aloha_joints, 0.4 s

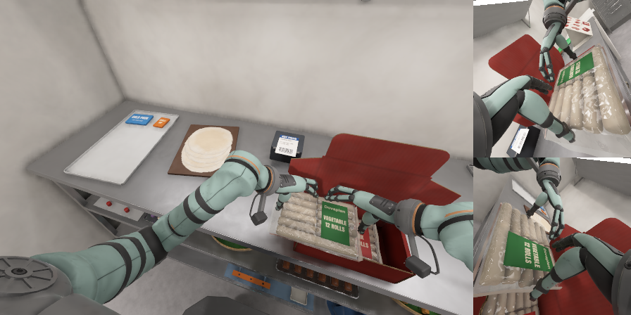R joints 23 49 -19 129 83 -71 16, 410 -134 1015, 18 25 -95, 54 79 31, 81, tips 11 -11 103, 18 89 104, 3 90 106. L joints 31 15 -29 122 64 -94 28, 410 -21 1014, 17 -24 -95, -53 80 -30, 81, tips 11 10 103, 18 -89 104, 3 -90 105. Torso joints 309. Base. Head 19 41. Camera 106 25 1441, 67 25 -70, 32 -95 -2
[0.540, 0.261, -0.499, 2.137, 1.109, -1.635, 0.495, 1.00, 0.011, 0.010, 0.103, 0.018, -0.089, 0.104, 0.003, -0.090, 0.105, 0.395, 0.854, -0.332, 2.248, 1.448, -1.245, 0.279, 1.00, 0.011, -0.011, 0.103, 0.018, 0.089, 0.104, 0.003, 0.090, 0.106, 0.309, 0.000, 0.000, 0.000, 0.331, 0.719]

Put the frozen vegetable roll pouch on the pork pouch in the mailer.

[0.537, 0.247, -0.506, 2.138, 1.086, -1.632, 0.514, 0.90, 0.026, -0.015, 0.107, 0.018, -0.089, 0.105, 0.003, -0.090, 0.105, 0.397, 0.841, -0.341, 2.259, 1.419, -1.248, 0.316, 0.90, 0.028, 0.013, 0.107, 0.018, 0.090, 0.104, 0.003, 0.090, 0.105, 0.309, 0.000, -0.027, 0.000, 0.328, 0.720]
